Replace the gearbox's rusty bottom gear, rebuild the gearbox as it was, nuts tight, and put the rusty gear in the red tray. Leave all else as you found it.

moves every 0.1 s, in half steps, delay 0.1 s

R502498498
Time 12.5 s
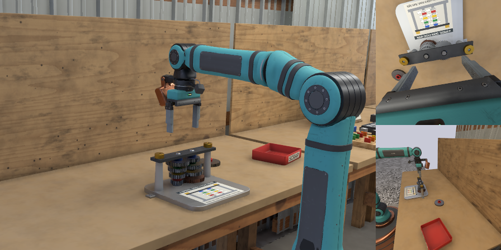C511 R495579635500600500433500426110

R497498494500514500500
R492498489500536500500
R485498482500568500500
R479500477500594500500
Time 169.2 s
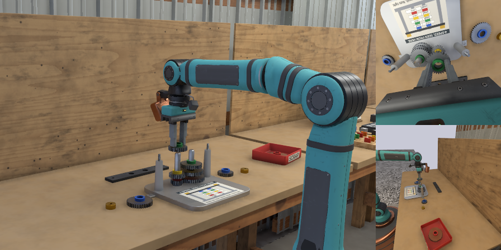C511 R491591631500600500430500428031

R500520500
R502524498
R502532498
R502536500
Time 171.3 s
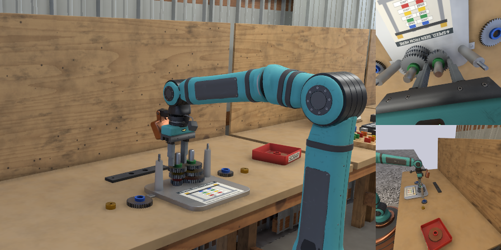C511 R492606631500600500430500429044

R514422512
R537428535
R563446560
R577468574
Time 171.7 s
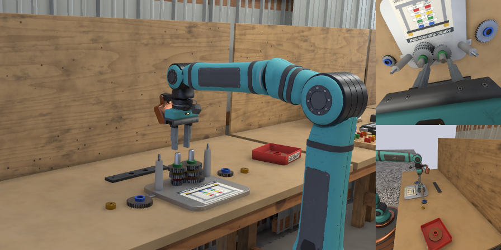C511 R495593635499600500430500429044

R584488582
R588496583
R588500585
R588498583
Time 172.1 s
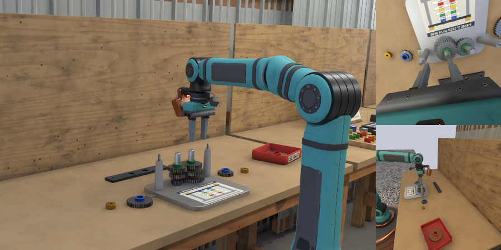C511 R510590650499600500430499429044

R586504583
R586510583
R581530578
R570556567
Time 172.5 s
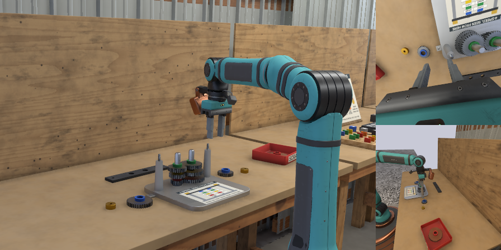C511 R525591666499600500430499429044

R553586551
R537604533
R521602519
R511584507
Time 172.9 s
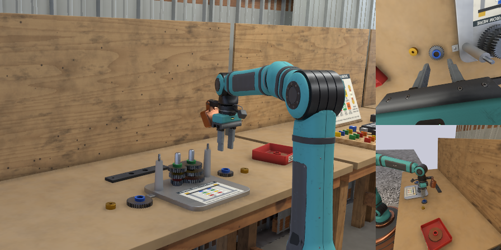C511 R534607675499600500430499429044

R504556501
R502528498
R500508498
hold
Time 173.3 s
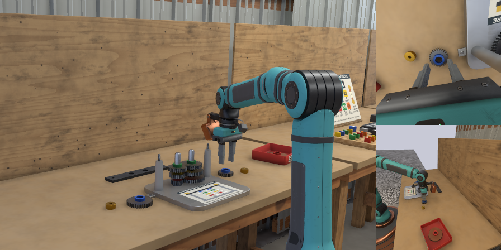C511 R535617676500600500430500429044

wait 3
R500518498
R500534498
R500540498
R500530500
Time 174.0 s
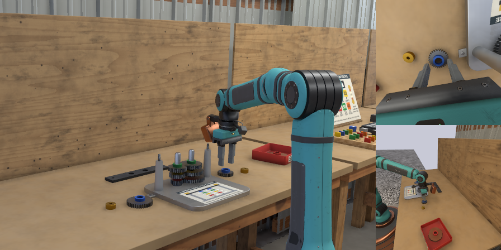C511 R535620676500600500430500429044

R500520498
R500512498
hold
R502500498
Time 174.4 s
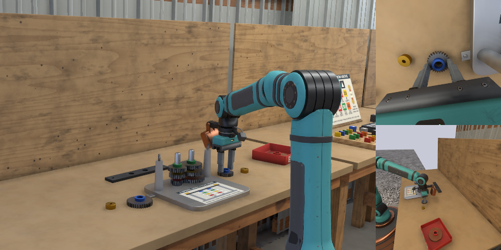C511 R535624676500600500430500429044

hold
R502498498500498500460
R500498498500498500460
R500498498500500500460
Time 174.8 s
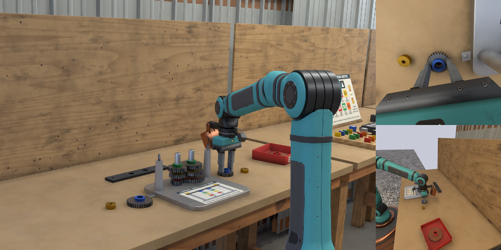C511 R535625676500600500430500428031

hold
R502488498
R502472498
R500440498
R495408495
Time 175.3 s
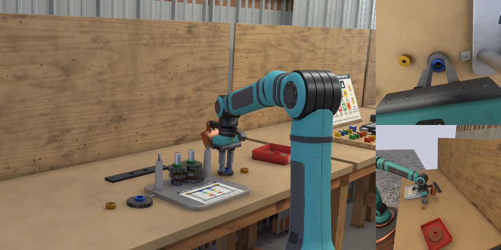C511 R535624676500600500430500429030

R492384489
R488374483
R479378477
R467386464
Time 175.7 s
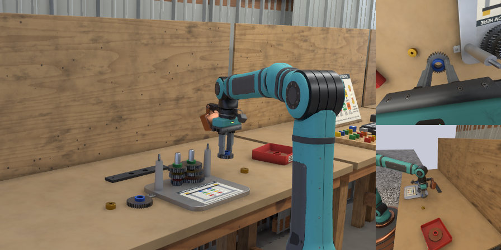C511 R534608675500600500430500429030

R451406448
R434432432
R423462420
R418482412
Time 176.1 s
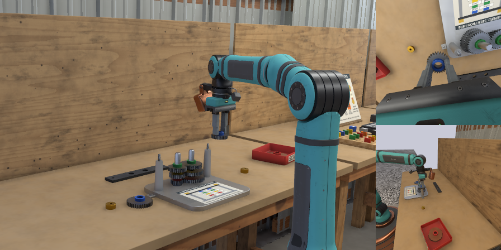C511 R525588666500600500430500429030

R415498408
R413508409
R425520421
R446530445
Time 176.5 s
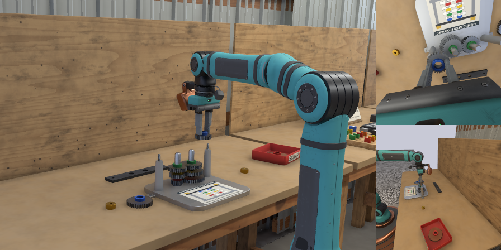C511 R512586652500600501430501429030

R472530469
R490518485
hold
R502498498
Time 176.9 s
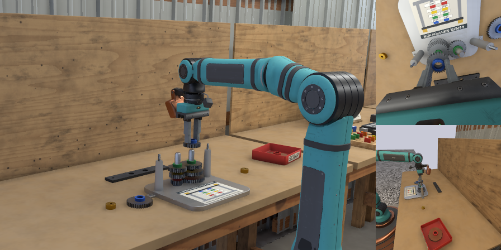C511 R503591643500600500430500429030

hold
hold
R500504498
R500512500
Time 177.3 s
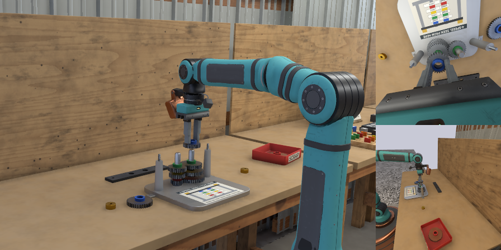C511 R503591643500600500430500429030

R500520500
R502526500
R502530498
R502534498
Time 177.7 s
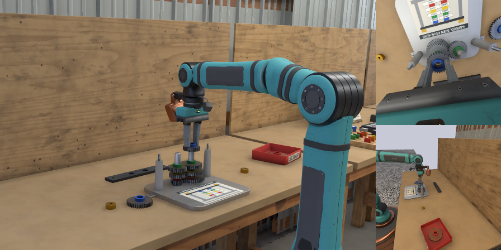C511 R503595643500600500430500429031

R502532498
R502528498
R500522498
R500514500
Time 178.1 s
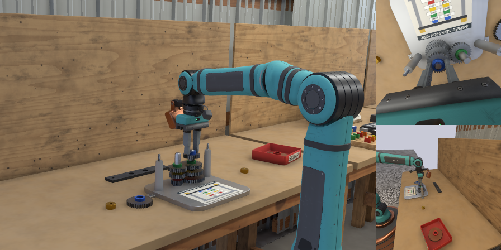C511 R503601643500600500430500429030

hold
hold
R502502500500500500514
hold
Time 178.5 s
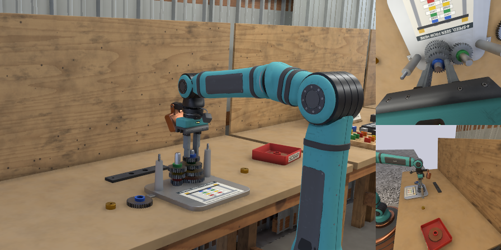C511 R503603643500600500430500429030

hold
R502498498
R502496498
R502488498
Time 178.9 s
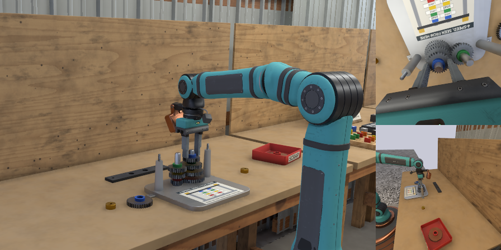C511 R503603643500600500430500429044

R500478498
R500464498
R497454494
R480448472
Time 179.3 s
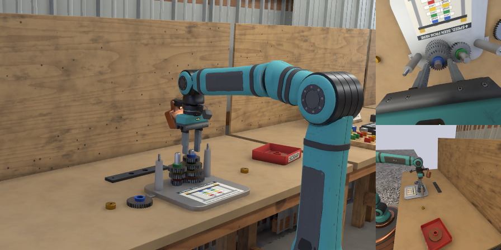C511 R503599643500600500430500429044

R459448447
R439462421
R432478412
R427492407
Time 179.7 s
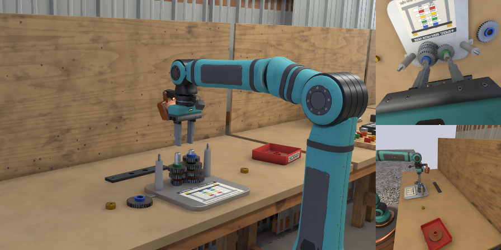C511 R495591633500600500430500429044

R427496405
R427500405
R427502405
R427508407
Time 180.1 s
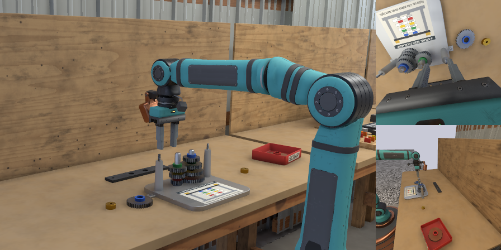C511 R481590616500600501430501429044

R429520409
R439546419
R449572434
R464596454
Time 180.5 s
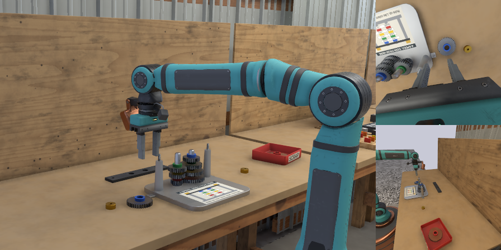C511 R469596601500600501430501429044

R476604469
R490594483
R497572490
R501540496500500500500
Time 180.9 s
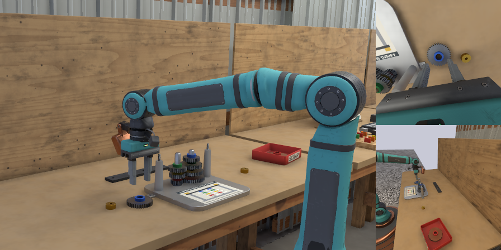C511 R465613596500600500430500429044

R502516498
hold
hold
R502518500
R502534500
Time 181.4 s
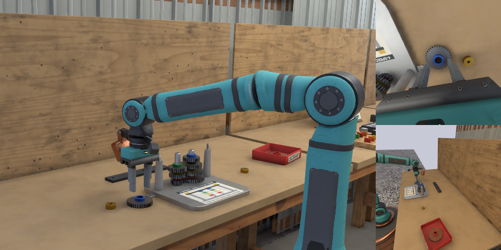C511 R465617595500600500430500428044

R502542500
R500530500
R502518500
R502510500
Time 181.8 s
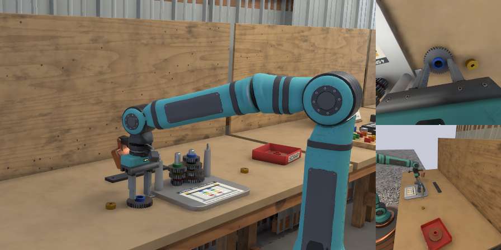C511 R465623595500600500430500428044

R502506500
hold
hold
R502498498500500500460
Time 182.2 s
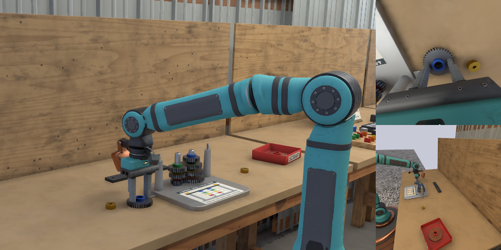C511 R465625596500600500430500428044

R502498498500500500460
R502498498500500500470
hold
R502496500
R502480500
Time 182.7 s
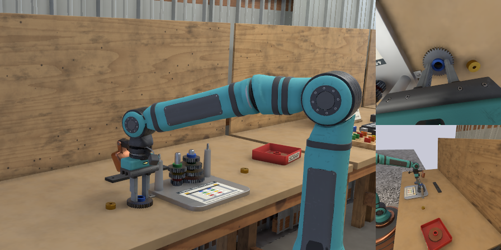C511 R465625595500600500430500429031

R502460500
R502424502
R505394505
R510376511
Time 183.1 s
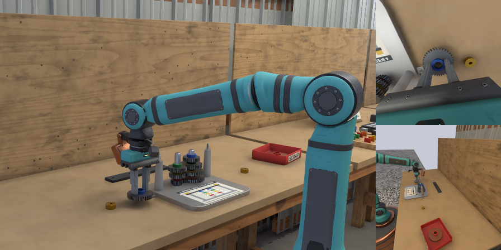C511 R465617596500600500430500428031

R517374518
R526382529
R534392544
R549418562
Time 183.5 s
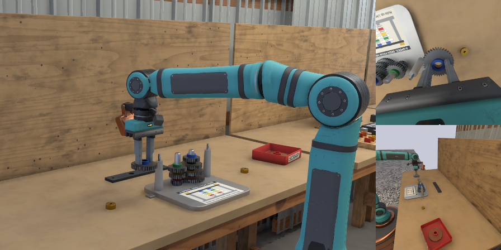C511 R468595600500600500430500428031

R561444579
R570472589
R573488595
R576504597
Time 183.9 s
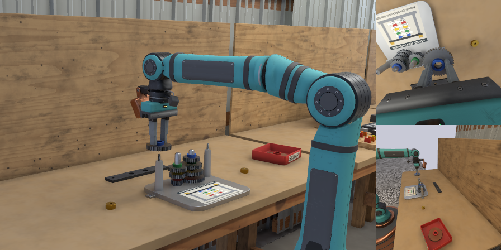C511 R479586614500600500430500429031

R573514593
R558524571
R536530546
R517524520
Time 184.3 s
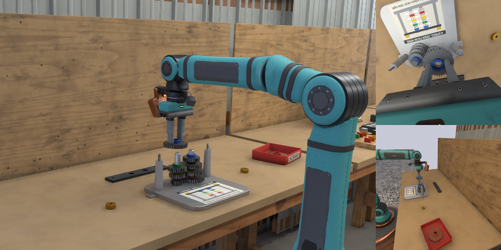C511 R490589630500600500430500429031

hold
R502500500
hold
hold
R502504498
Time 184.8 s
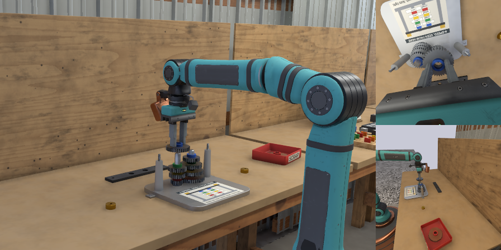C511 R491591631500600500430500428031

R500510500500500502500
R500518500
R502524500
R502530498
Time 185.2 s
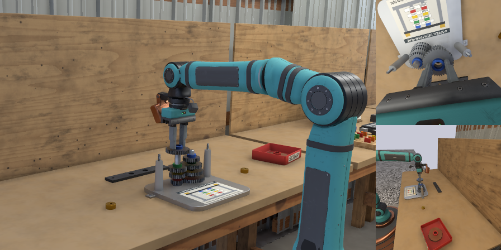C511 R491594632500600500430500428031

R502532498
R502530498
R502528498
R502520498
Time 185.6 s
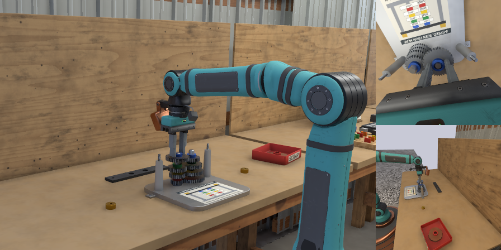C511 R491600632500600500430500428031

R500512498
R500504500
hold
hold
R502500498500500500513
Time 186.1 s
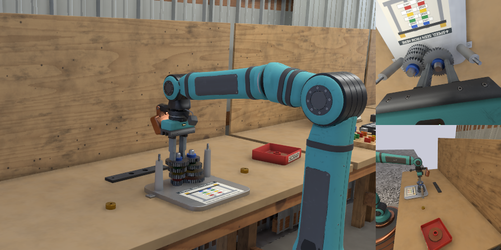C511 R491603631500600500430500428031

hold
hold
hold
R502494500
R502486500
